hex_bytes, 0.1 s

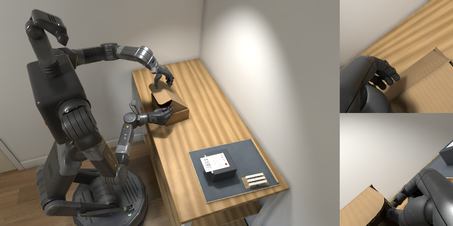R -9 922 928, 69 13 72, 72 -25 -65, 0, tips 15 39 125, 16 54 126, 6 45 63, -10 43 55, -22 41 51. L -48 847 1030, -8 100 -3, -92 -9 -37, 57, tips 15 -11 124, 21 -84 126, 4 -83 125, -12 -81 122, -27 -82 109. Base. Camera 1048, -1 72 70, 100 1 0

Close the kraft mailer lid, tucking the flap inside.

800800800800800800FFF8007BF80D7F384180D8008008008008008008008008007FE80C8448197F98037BE8017C980080082B80080082D80080082F800801824800800800800
